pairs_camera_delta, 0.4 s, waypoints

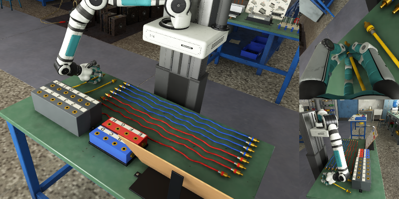R -298 -143 1515, 60 10 80, -42 89 20, 14, tips 0 -16 142, 11 -5 145, 10 10 145, -10 11 145, -12 -6 145. Base. Camera 798, 6 -82 -57

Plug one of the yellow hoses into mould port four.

position x=+0 y=-110 z=-102 rotation rx=-4.2 ry=-7.4 rz=+5.0 grip=-14 thumb thumb_x=+0 thumb_y=+0 thumb_z=+0 index index_x=-11 index_y=+5 index_z=-7 middle middle_x=-8 middle_y=-8 middle_z=-7 ring ring_x=+9 ring_y=-9 ring_z=-7 little little_x=+11 little_y=+6 little_z=-7 | base forward=+0 left=+0 turn_left=+0.0
